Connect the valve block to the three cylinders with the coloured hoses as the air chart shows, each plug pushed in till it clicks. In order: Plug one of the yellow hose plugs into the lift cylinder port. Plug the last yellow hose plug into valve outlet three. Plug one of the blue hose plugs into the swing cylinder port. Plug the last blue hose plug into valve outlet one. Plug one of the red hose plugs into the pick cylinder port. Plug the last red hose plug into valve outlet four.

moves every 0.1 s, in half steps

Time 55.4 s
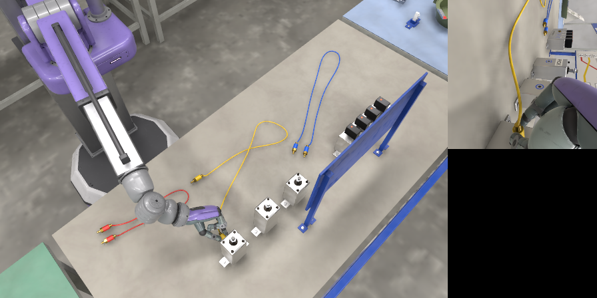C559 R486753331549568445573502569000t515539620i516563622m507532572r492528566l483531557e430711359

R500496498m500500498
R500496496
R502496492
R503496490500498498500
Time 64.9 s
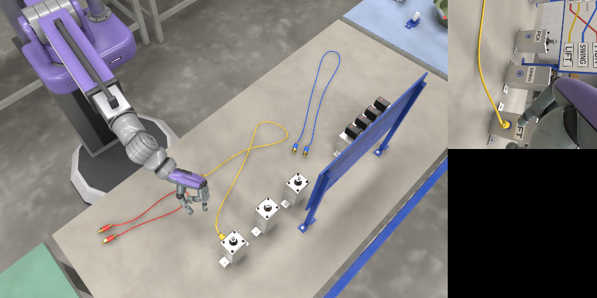C559 R470738346512570429599500517010t515527622i515568623m506536587r492532578l482532570e422697394

R467484516500540500500
R467488514500540500500
R465492510498542502500
R464494508498542502500
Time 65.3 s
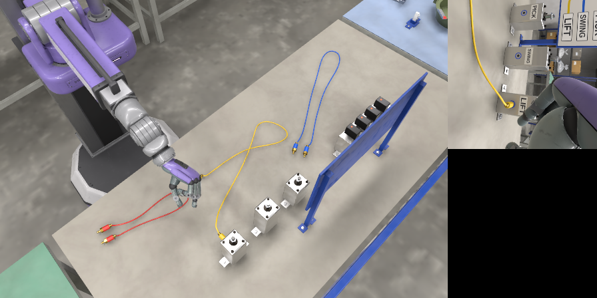C559 R462736349492570429599501489010t515527622i515568623m506536587r492532578l482532570e422695404

R462494504500542502500
R460496502500540502500
R460498498500540502500
R460498498498542502500
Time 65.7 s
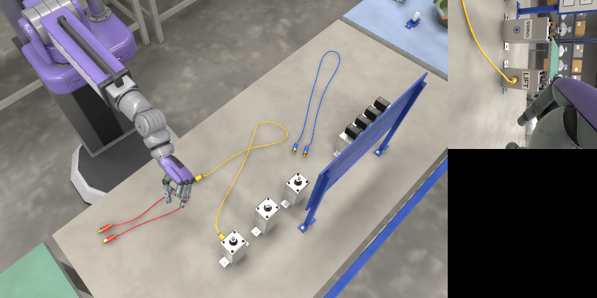C559 R454735350472570434593501462010t515527622i515568623m506536587r492532578l482532570e424694409

R460498498498542502500
R460498498500542502500
R460500498500542502500
R460500498500544502500
